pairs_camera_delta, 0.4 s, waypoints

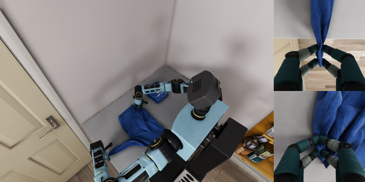R 17 141 1358, 2 65 76, -54 65 -54, 0, tips 18 -6 129, 19 4 128, -19 8 129, -19 -7 129. L -229 472 1039, 1 64 77, 69 55 -47, 1, tips 18 11 129, 19 -7 128, -19 -8 129, -19 8 129. Base. Camera 1146, -2 -65 -76

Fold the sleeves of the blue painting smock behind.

R: position x=+1 y=-19 z=-12 rotation rx=+0.1 ry=+1.9 rz=+2.1 thumb thumb_x=+0 thumb_y=+16 thumb_z=-9 index index_x=+0 index_y=-24 index_z=-16 middle middle_x=+0 middle_y=-28 middle_z=-18 ring ring_x=+0 ring_y=+28 ring_z=-18 | L: position x=+1 y=-1 z=+0 rotation rx=+0.1 ry=+0.0 rz=+0.4 grip=-1 thumb thumb_x=+1 thumb_y=-18 thumb_z=-9 index index_x=+0 index_y=+25 index_z=-15 middle middle_x=+0 middle_y=+25 middle_z=-16 ring ring_x=+0 ring_y=-25 ring_z=-16 | base forward=-1 left=+0 turn_left=+0.0
